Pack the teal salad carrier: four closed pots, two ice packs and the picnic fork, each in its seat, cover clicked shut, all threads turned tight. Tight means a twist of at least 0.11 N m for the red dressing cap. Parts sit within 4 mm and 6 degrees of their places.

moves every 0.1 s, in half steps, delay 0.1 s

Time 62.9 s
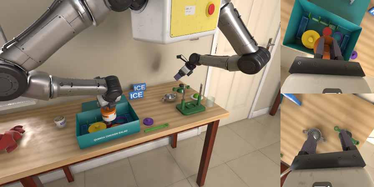C527 R562603508446577535554500584070e627552422 L453598412466578553584499555020e411530340

L504500500
hold
hold
L502502501
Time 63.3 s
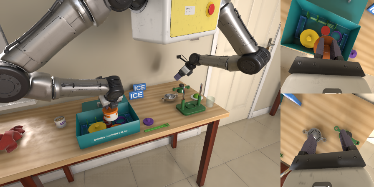C527 R562603508446577535554500584070e627552422 L454599412466578553584500554020e411531340

L516514503
L529530505e515536520
L526556506
L512572503
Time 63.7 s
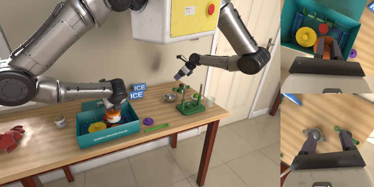C527 R562603508446577535554500584070e627553422 L459608413466578553584500554020e414537343

L504568500
L501554498
L500542500
L500534500
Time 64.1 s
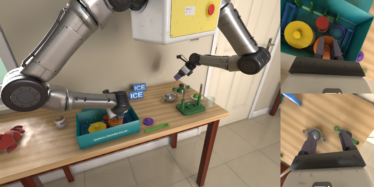C527 R562603508446577535554500584070e627552422 L459619413466578553584500554020e418542345

L500530500
L500526500
L500516500
hold
